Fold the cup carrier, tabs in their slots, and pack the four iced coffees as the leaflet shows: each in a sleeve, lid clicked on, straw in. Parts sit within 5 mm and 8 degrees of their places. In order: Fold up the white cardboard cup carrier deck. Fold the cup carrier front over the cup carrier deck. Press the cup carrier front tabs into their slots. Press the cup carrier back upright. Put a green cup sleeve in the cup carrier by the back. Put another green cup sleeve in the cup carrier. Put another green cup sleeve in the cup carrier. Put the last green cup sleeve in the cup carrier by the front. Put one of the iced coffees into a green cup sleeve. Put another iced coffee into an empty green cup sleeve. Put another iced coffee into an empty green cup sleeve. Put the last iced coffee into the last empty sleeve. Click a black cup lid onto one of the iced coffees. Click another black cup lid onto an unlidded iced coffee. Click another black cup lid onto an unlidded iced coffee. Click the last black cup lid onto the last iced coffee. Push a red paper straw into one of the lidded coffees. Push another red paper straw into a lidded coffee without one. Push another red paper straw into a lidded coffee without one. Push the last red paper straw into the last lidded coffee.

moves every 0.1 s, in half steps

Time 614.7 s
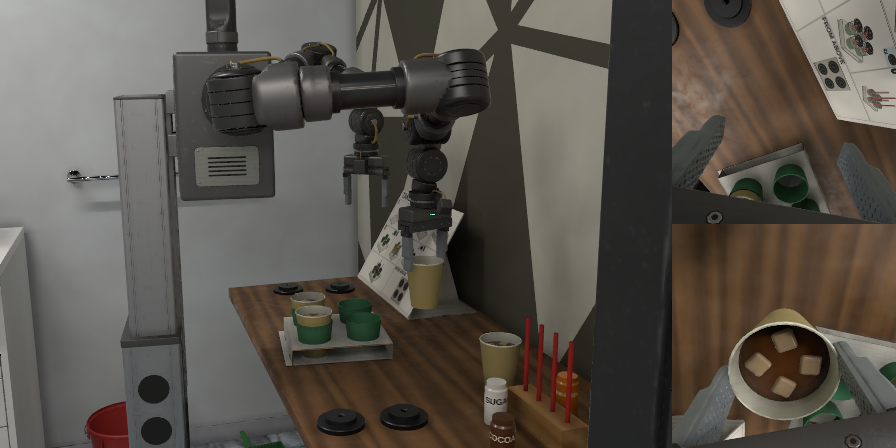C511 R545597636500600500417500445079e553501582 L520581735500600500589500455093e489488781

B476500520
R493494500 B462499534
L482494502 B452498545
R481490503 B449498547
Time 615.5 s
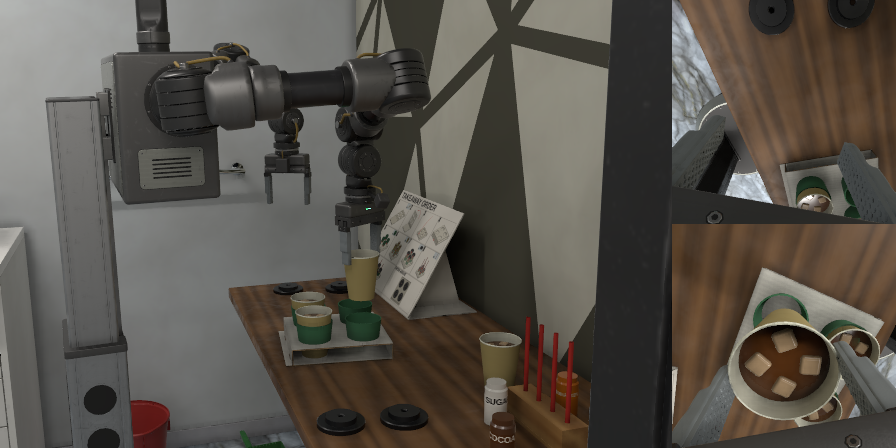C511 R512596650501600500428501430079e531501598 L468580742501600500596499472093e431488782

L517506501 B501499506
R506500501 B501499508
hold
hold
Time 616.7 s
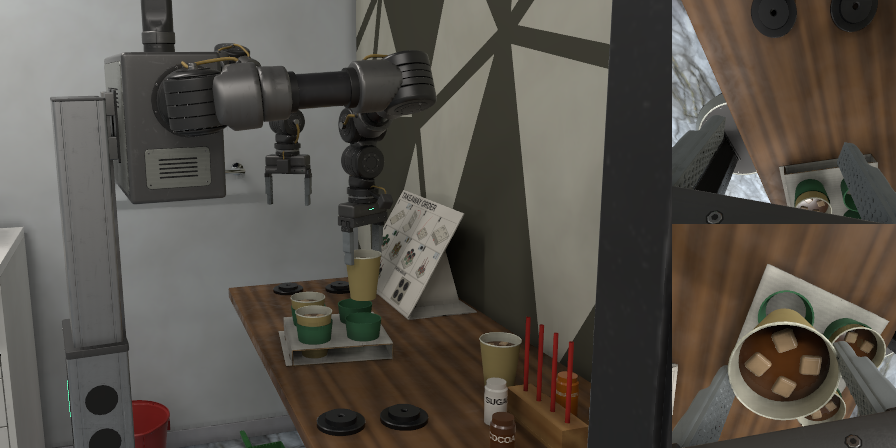C511 R514597652500600500429500429079e532501600 L469581744500600500597500474093e429488783

hold
R499524498 B500500500
R496550498
R495574496
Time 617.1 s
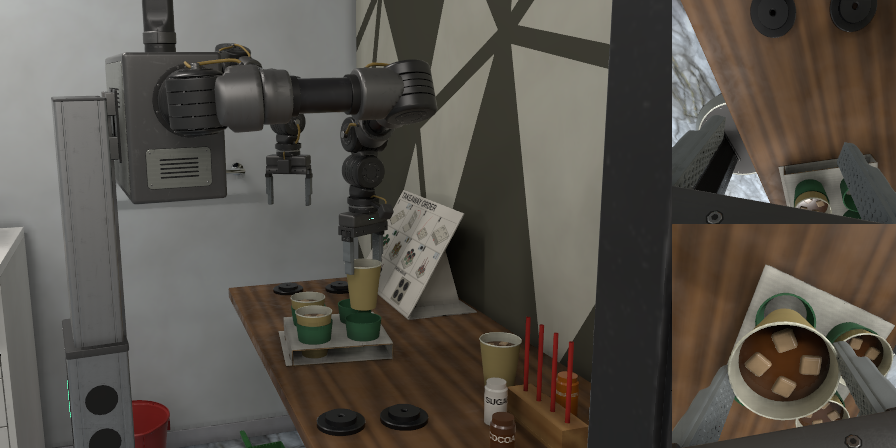C511 R514604651500600500429500429079e532505601 L469581744500600500597500474093e429488783

R498582497
R498582497
R499572498
R500560500
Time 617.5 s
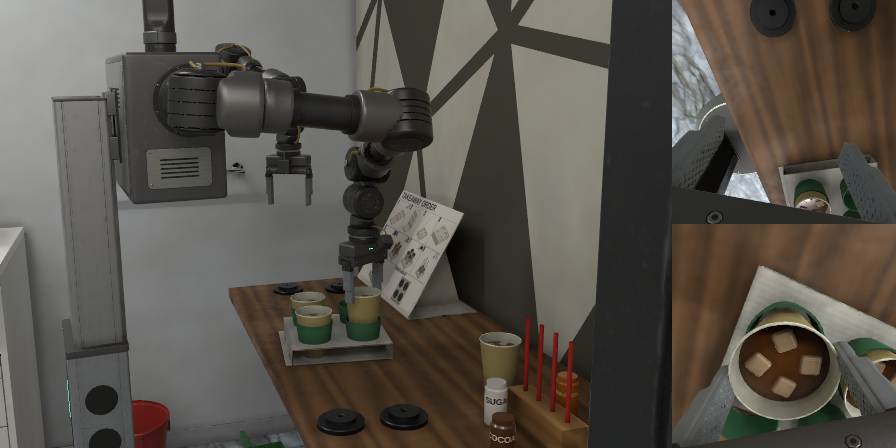C511 R514620651500600500429500429079e531517602 L469581744500600500597500474093e429488783

R500552500e493536507
R499540498e494524506
R499528498
R500514500
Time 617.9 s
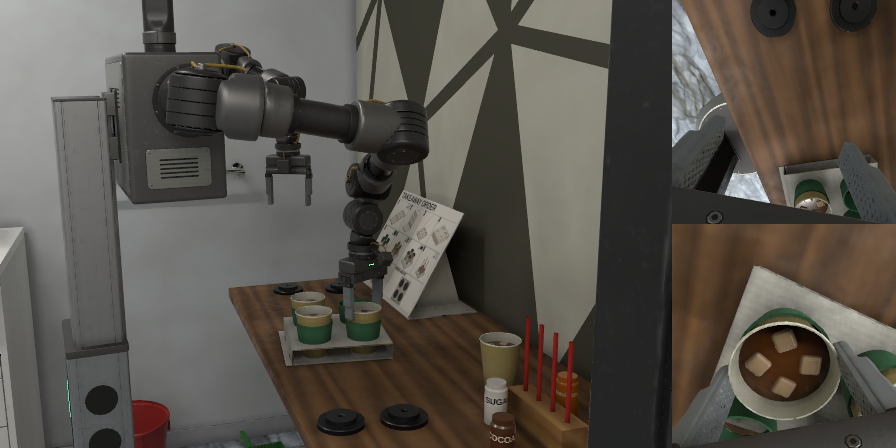C511 R513628651500600500429500429079e530524603 L469581744500600500597500474093e429488783

hold
hold
hold
R500500500500500500514
R500500500500500500513
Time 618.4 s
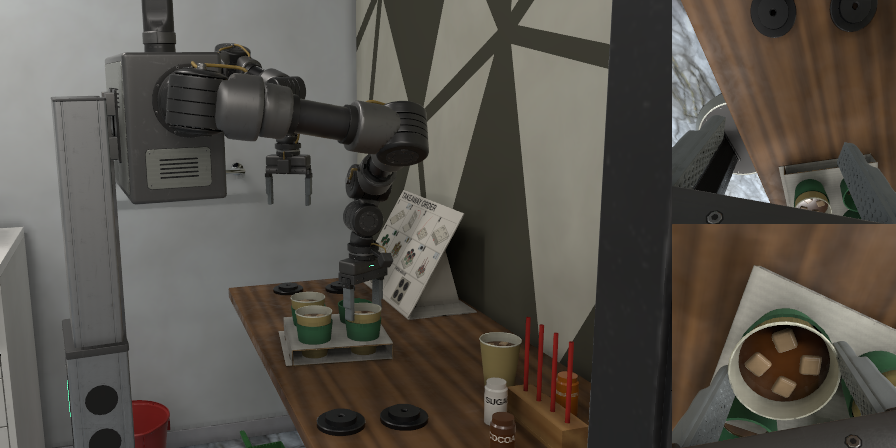C511 R514628651500600500429500429084e530524603 L469581744500600500597500474093e429488783

hold
hold
R499488498
R500464500
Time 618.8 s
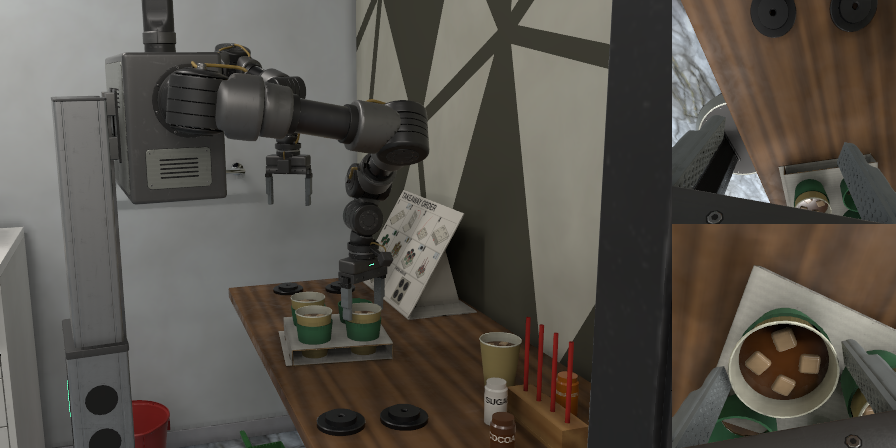C511 R514627651500600500429500429092e530524603 L469581744500600500597500474093e429488783

R510448494
R525448480
R548458460500500500508
R571472444
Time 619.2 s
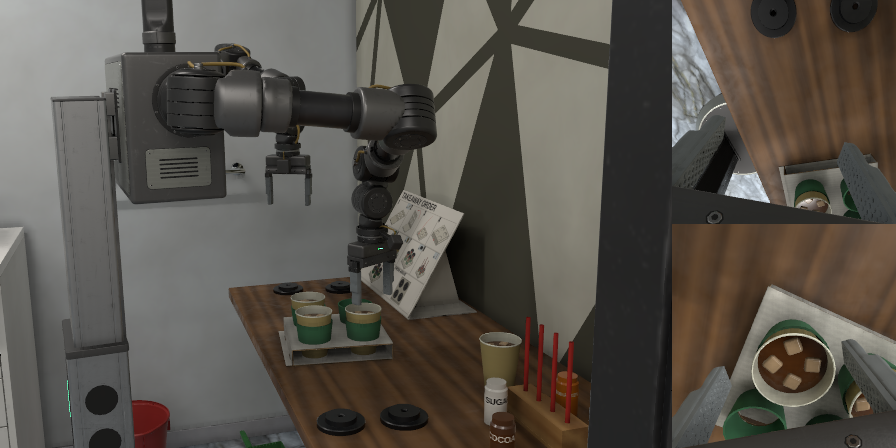C511 R520617646500600500429500429092e532516597 L469581744500600500597500474093e429488783

R587484431e516472428
R589494427e513480430
R592498428e509486431
R589500427e506488437
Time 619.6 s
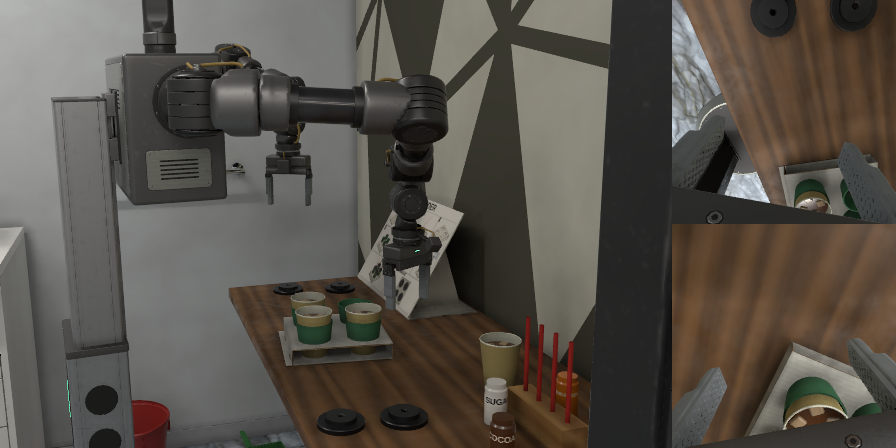C511 R539616631500600500429500429100e535512583 L469581744500600500597500474093e429488783

R592498428
R590502429
R590502429
R590500429
